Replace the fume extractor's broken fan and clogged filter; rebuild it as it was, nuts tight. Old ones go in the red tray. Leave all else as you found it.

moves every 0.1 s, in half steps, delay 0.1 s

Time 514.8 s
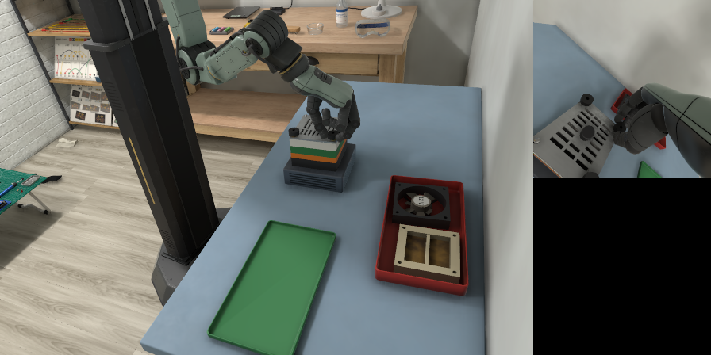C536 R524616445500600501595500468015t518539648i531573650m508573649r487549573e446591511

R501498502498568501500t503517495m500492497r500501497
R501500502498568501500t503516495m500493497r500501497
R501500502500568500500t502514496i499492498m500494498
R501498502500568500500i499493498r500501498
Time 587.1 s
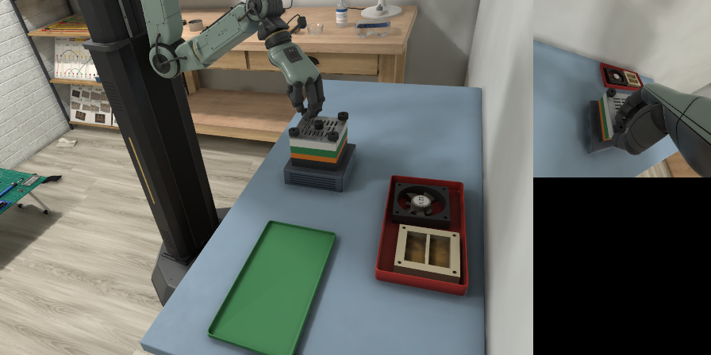C536 R512616476499600501554501416025t519533649i531579650m507577649r487550570e422593533

R498502501499440498500t501500500i500501500m500502500r500499507
R497500499500440500500r500500505
R499500498500440500500m500499500r500500503
R501500497502440499500r500500502
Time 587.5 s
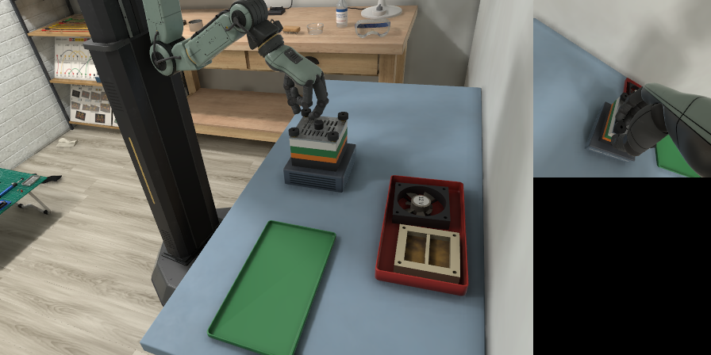C536 R512616476499600500586501450029t519532649i531581650m508581650r487548578e421592537

R499500498502438499500t500502500i500497500
R499500498500434500500t500505500i500494500m500496500
R500500500501428502500i500494500
R502500499501432502500t500504500i500495500m500496500
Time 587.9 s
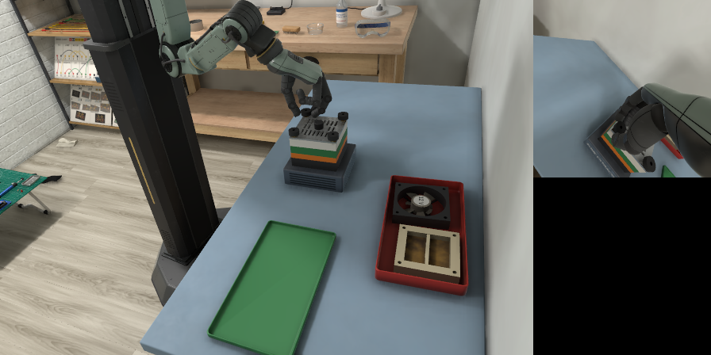C536 R512616476500600499600500497023t520535649i531576650m508578650r487548580e428593533

R501500497501442502500t500499500i500499500m500499500
R499500498503474501500t501512496i499493497m500495498r500500498
R500500500503518501500t502524492i498488496m499490496r500500496
R499500503501550502500t502524492i498488496
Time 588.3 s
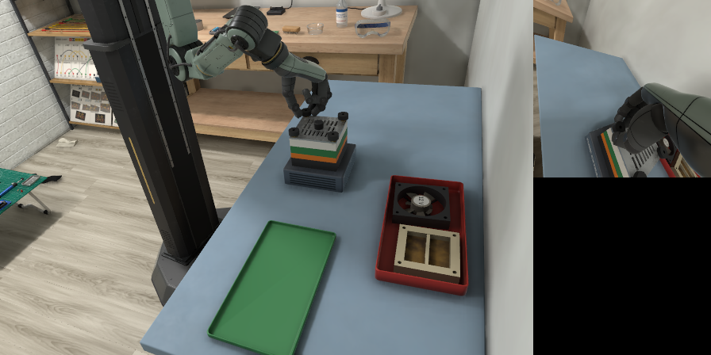C536 R512616476500600500597500526016t520538648i531574650m508573648r487548578e436593525

R499500503498568501500t502519494i498490497m500495498r500500496
R501500502498572501500t504521493i498489496m500494498r500500497
R501500502500568500500t504522493i498488496m500494497r500500497
R501500502500566500500i498487496m500493497r500501497
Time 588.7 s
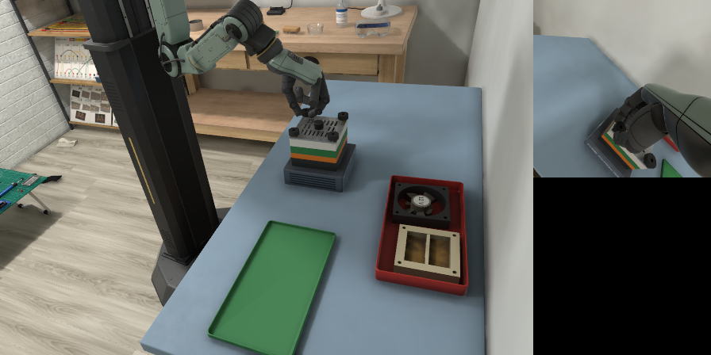C536 R512616476499600500597501477014t518539648i531573650m508573648r487548574e428593534

R501500502497564499500t504520494i498488497r500501497
R501500502497562499500t504518494i498489497m500494498r500501497
R501500502500560500500t504516495i498491497m500495499r500501497
R503500501500560500500t504514496i498492497m500496499
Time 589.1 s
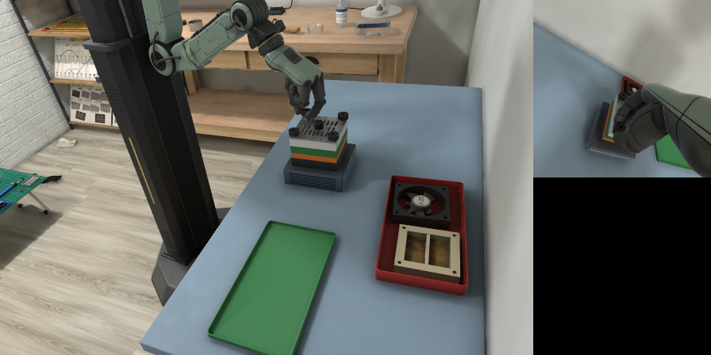C536 R512616476500600500576500435014t518539648i532573650m508573648r487550570e421592537

R502500499498562501500t504512497i498493498m500496499r500501498
R503500501498566501500t505510497m500497499r500502499
R503502501500568500500t504509498i498494498m500498499
R503500501500562500500m500499499
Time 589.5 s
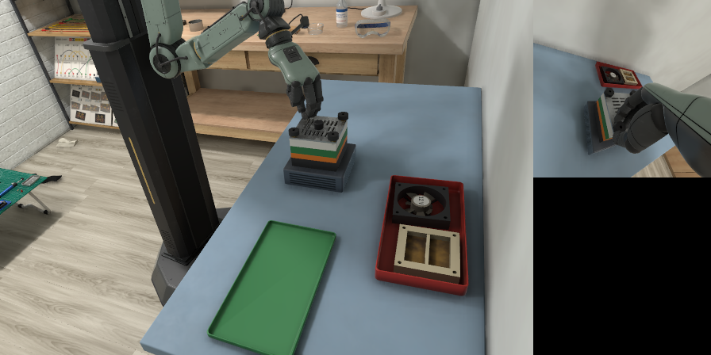C536 R512616476500600500538500407015t519538648i531573650m508573649r487552567e422593533

R503500501499554503500
R503500501499534503500m500498499
R502500499501514502500t504511497i499493498m500497499
Rt504512497i499492498
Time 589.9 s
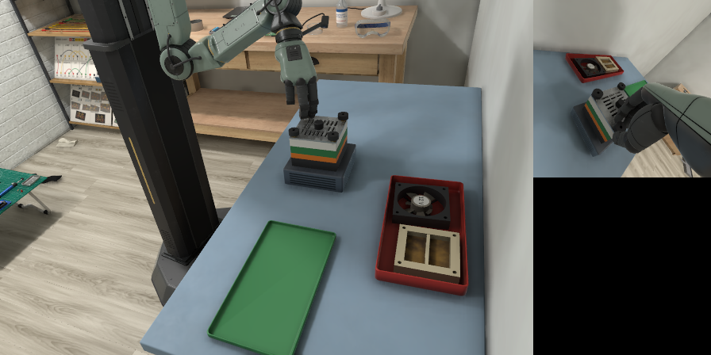C536 R512616476500600500506500400016t519538648i531573650m508573648r487552567e430593529

hold
Rt503511497i498493498
R502500499500486500500t502505499i499497499m500499500
R500500500500468500500t500499500i500501500m500501500
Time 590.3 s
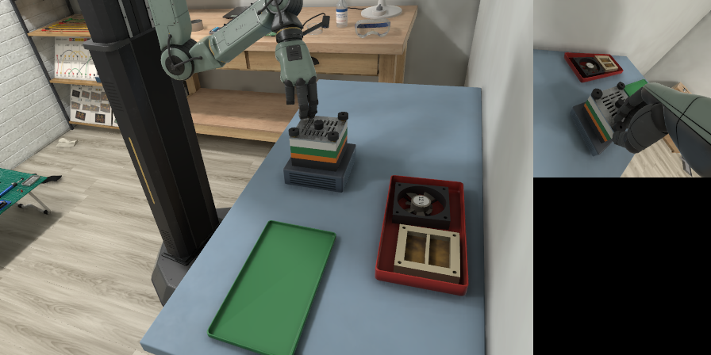C536 R512616476500600501507501400016t519538648i531573650m508573648r487552567e431593529

R500500500500450500500
R500502500500438500500i500501500m500501500
R500500500499434498500t500499500m500501500
R500500500499436498500t500498500i500502500m500503500
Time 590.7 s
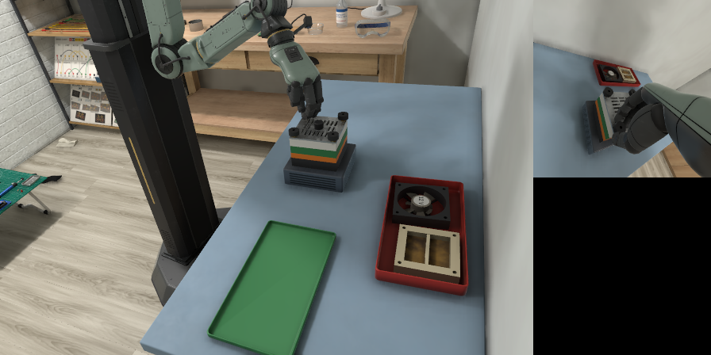C536 R512616476499600501546501411019t519536649i531575650m508574648r487552567e423593532

R500500500499440498500t500495500i500505500m500506501r500499502
R500502500500440500500t500495500i500505500m500507501r500498506
R499500498502440499500t500498500m500504501r500499506
R499500498502440499500m500501500r500499507
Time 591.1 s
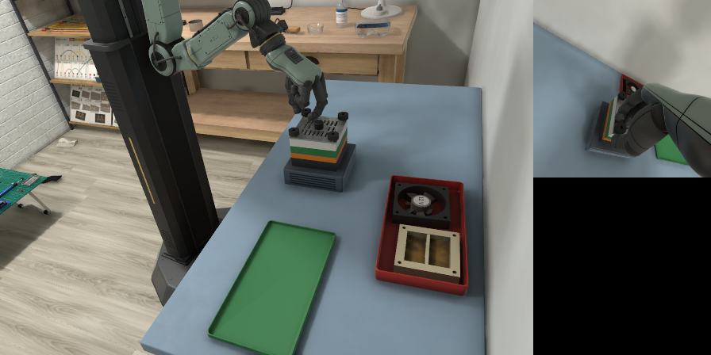C536 R512617476499600500581501442030t519531649i531580650m508581649r487550571e421592537

R499500498500440500500r500499506
R500500500500436500500t500504500i500496499m500498500r500498505
R500500500500432500500t500505500i500493499m500496500
R499502498500428500500t500505500
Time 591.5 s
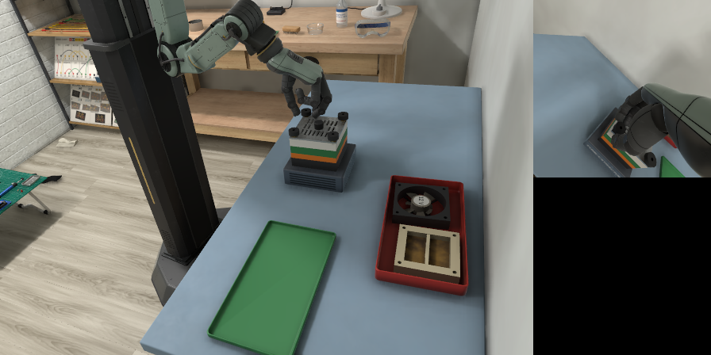C536 R512616476500600499599500486026t519534649i531578650m508580650r487549579e427593535

R499500498503434501500t500501500m500496500
R499500498503446501500t500499500m500496501
R500500500501482502500t500504499i499499500m500499500
R498500501501526502500t502519495i498492498m500494497r500500498
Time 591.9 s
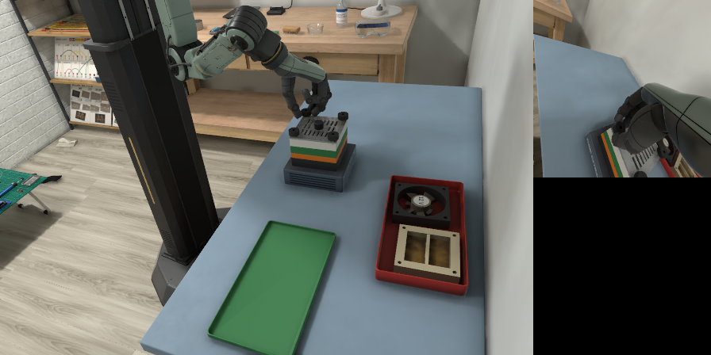C536 R512616476501600499596499529020t519535649i531575650m508575650r487548579e435593525

R498500501501556502500t503530489i498486495m500490494r500500496
R499500503500570500500t503522492i498489496m500493496
R501500502500572500500t504522493i498486496m500492497r500500496
R501500502498568501500t505523492r500500497
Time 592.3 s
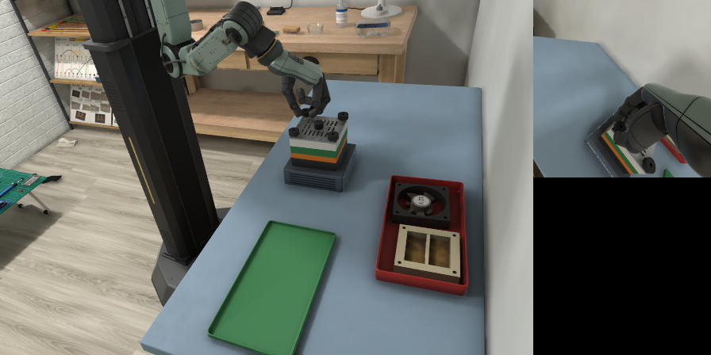C536 R512617476500600501599500487015t517539648i531574650m508573648r487548575e430593532

R501500502498564501500t506524492m499491497r500500497
R501500502499562498500t506521493i497488496m499493497r500501497
R501500502499562498500t505518495i497490497m500494498r500501497
R501500502498560501500t505516495i498491497m500496498r500501497
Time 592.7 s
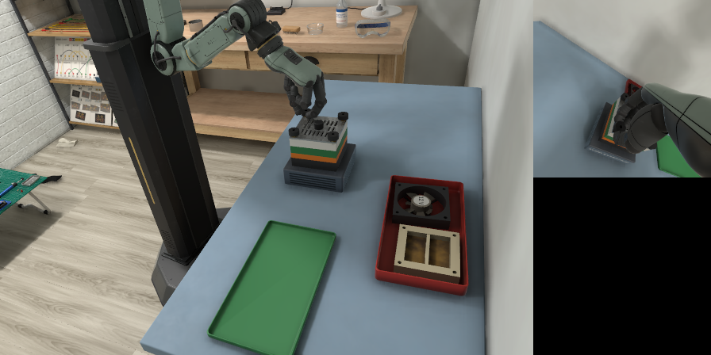C536 R512617476500600501582500442015t518539648i531574650m508572648r487549571e422593537

R503500501498560501500t504515496i499491497m500497499
R503500501498562501500t504513497i499492498m500497499r500501498
R503500501500566500500i498492497r500502499
R503500501500568500500t503510497i498493498m500498499r500501499
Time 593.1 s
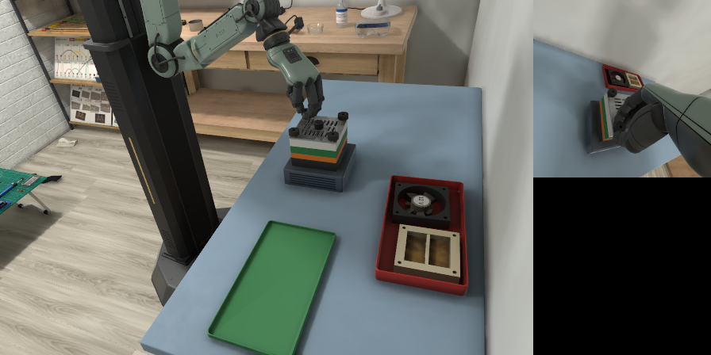C536 R512616476500600500547500412016t518538648i531574650m508573649r487550568e421593534

R503500501499560503500t501504499i500497499m500499500r500499500
R503500501499548503500t500500499i501500500m499500500r500499501
R503500501500514500500t500499500m500501500r500499501
R502500499500474500500i500501500
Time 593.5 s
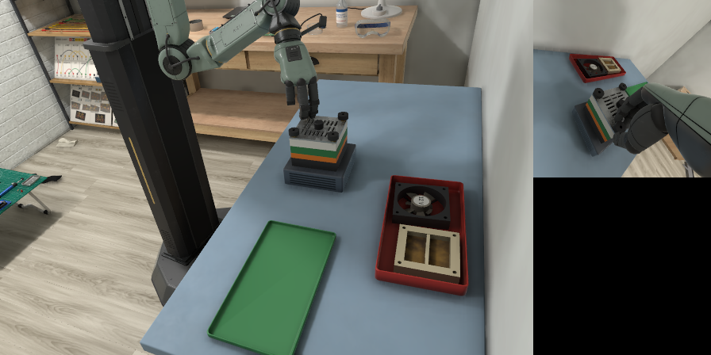C536 R512617476500600500510500400018t517537648i532575650m507574649r487550568e429593530

R500500500501448502500t501500500i500502500m500501500
R498500501500436500500t501498500i500503500m500503500
R500500500499434498500t501496500i500505500m500506500r500499503
R500500500499438498500i499504500m500506500r500499506
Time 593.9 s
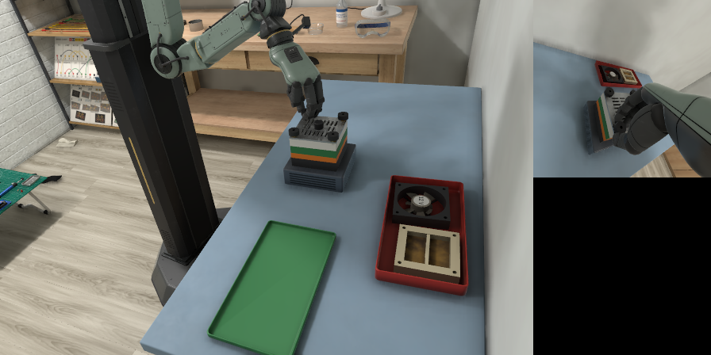C536 R512617476499600500548501412022t518535648i532577650m508576649r487550569e423593533

R500498500500440500500t501498500m500503501r500499507
R497500499500440500500r500500506
R499500498502440499500r500500505
R499500498502440499500
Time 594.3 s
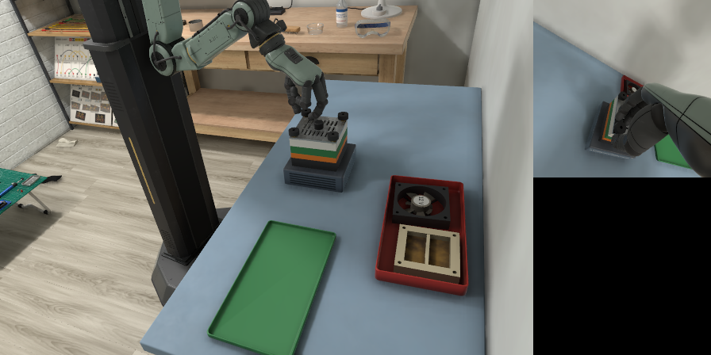C536 R512617476499600500582501443029t519532648i531580650m508581650r487548577e421592537

R499500498500438500500
R500502500500436500500t500503500i500496500m500497500
R502500499500432500500t500504500i500494500m500495500
R499500498502428499500t500504500i500494500m500495500
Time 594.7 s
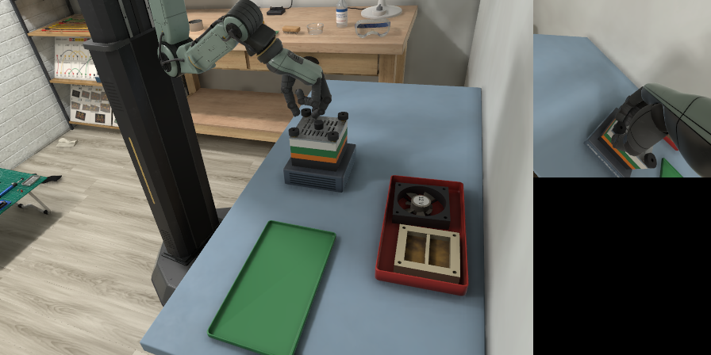C536 R512617476500600499599500488026t519534648i531578650m508579650r487548579e427593534

R499500498503436501500t500501500i500496500m500495500
R499500498501452502500t501508498i499496498m500497498r500500499
R500500500501492502500t502520494i498490496m500493496r500500497
R500500500501532502500t503528489i498486494m500489494r500500496
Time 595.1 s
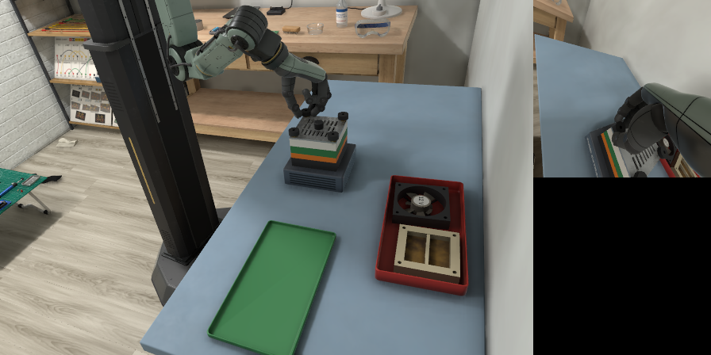C536 R512617476500600499596500529017t520537648i531575650m508573649r487549579e435593525

R499498503500558500500t502523492i498487496m500492497r500500496
R499498503500572500500t503521493r500500497
R501498502500572500500t503523492i498486496m499491497r500500497
R501500502498566501500t504525491i498485495m499490496r500501497
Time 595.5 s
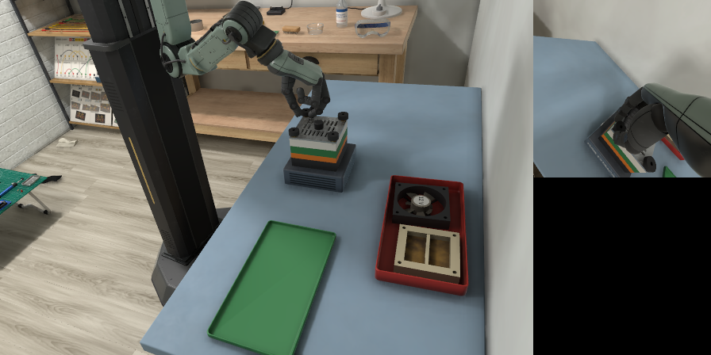C536 R512617476499600501599501484015t519539648i531574650m508572648r487549574e429593533

R501500502497562499500t504525491r500501497
R501498502499562498500t504522493i497488496m500492497r500501497
R501500502500562500500t504519494i497490497m500494498r500501497
R501500502498562501500t504517495
